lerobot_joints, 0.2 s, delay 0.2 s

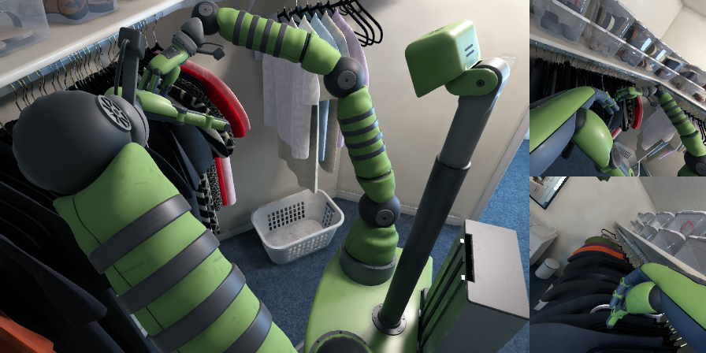R joints -20 19 -3 60 28 68 -71, 640 -71 1541, 34 29 -89, 17 92 36, 15, tips 15 27 147, 23 56 144, 6 56 144. L joints -65 -17 -28 74 5 76 40, 362 165 1701, -17 -83 -53, -98 19 2, 118, tips 15 27 141, 23 -110 144, 6 -110 144. Torso joints 573. Camera 77 513 1948, 32 -68 -66, -92 -38 -5
{"right_j1.pos": -20.5, "right_j2.pos": 19.2, "right_j3.pos": -2.6, "right_j4.pos": 59.6, "right_j5.pos": 27.9, "right_j6.pos": 67.6, "right_j7.pos": -71.4, "right_grip.pos": 12, "right_thumb_x.pos": 15.3, "right_thumb_y.pos": 26.6, "right_thumb_z.pos": 146.8, "right_index_x.pos": 22.9, "right_index_y.pos": 56.1, "right_index_z.pos": 143.9, "right_middle_x.pos": 6.1, "right_middle_y.pos": 56.3, "right_middle_z.pos": 143.8, "left_j1.pos": -65.2, "left_j2.pos": -17.3, "left_j3.pos": -28.1, "left_j4.pos": 73.5, "left_j5.pos": 4.5, "left_j6.pos": 75.7, "left_j7.pos": 40.3, "left_grip.pos": 100, "left_thumb_x.pos": 15.1, "left_thumb_y.pos": 27.5, "left_thumb_z.pos": 140.9, "left_index_x.pos": 23.2, "left_index_y.pos": -110.2, "left_index_z.pos": 143.8, "left_middle_x.pos": 6.1, "left_middle_y.pos": -110.3, "left_middle_z.pos": 143.7, "t1.pos": 573.4}

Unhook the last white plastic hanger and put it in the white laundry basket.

{"right_j1.pos": -20.0, "right_j2.pos": 34.2, "right_j3.pos": 0.8, "right_j4.pos": 38.4, "right_j5.pos": 29.9, "right_j6.pos": 75.1, "right_j7.pos": -75.8, "right_grip.pos": 13, "right_thumb_x.pos": 15.4, "right_thumb_y.pos": 26.3, "right_thumb_z.pos": 146.8, "right_index_x.pos": 23.6, "right_index_y.pos": 55.9, "right_index_z.pos": 144.3, "right_middle_x.pos": 6.0, "right_middle_y.pos": 56.5, "right_middle_z.pos": 143.8, "left_j1.pos": -65.2, "left_j2.pos": -17.4, "left_j3.pos": -28.0, "left_j4.pos": 73.5, "left_j5.pos": 4.5, "left_j6.pos": 75.8, "left_j7.pos": 40.4, "left_grip.pos": 100, "left_thumb_x.pos": 15.1, "left_thumb_y.pos": 27.5, "left_thumb_z.pos": 140.9, "left_index_x.pos": 23.2, "left_index_y.pos": -110.2, "left_index_z.pos": 143.8, "left_middle_x.pos": 6.1, "left_middle_y.pos": -110.3, "left_middle_z.pos": 143.7, "t1.pos": 573.4}
